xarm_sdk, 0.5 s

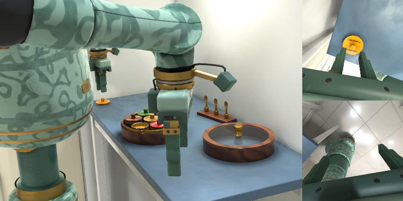R 386 -277 224, 0 0 -100, 0 -100 0, 110. L -28 715 64, 0 1 -100, 64 -76 -1, 29. Base. Camera 478 -1023 550, -17 94 -29, 99 16 -5
right.set_servo_cartesian([385.8, -277.0, 223.9, 180.0, 0.0, 0.0])
right.set_gripper_position(850)
left.set_servo_cartesian([-28.5, 714.9, 64.4, -179.7, -0.3, 40.2])
left.set_gripper_position(227)
base.move(0.0, 0.0, 0.0)

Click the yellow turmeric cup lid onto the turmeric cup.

right.set_servo_cartesian([385.9, -277.2, 223.8, 180.0, 0.0, 0.0])
left.set_servo_cartesian([-27.0, 714.9, 43.9, -179.7, -0.3, 40.1])
